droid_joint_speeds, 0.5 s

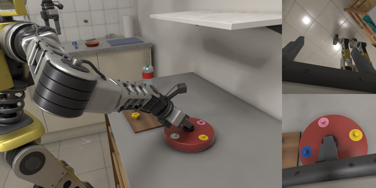R joints 100 111 -131 122 -160 35 -110, 356 -502 57, 69 -25 -68, -34 -94 0, 0. L joints -10 121 19 99 122 -92 18, 374 402 323, 0 0 -100, 0 -100 0, 110. Torso joints 421. Base. Camera -189 -830 450, 65 65 -40, 68 -73 -7

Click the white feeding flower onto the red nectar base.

[-0.12, -0.06, 0.33, 0.13, 0.42, 0.29, -0.14, 0.65, 0.00, 0.00, 0.00, 0.00, 0.00, 0.00, 0.00, 0.00, 0.000, 0.000, 0.000, 0.000]
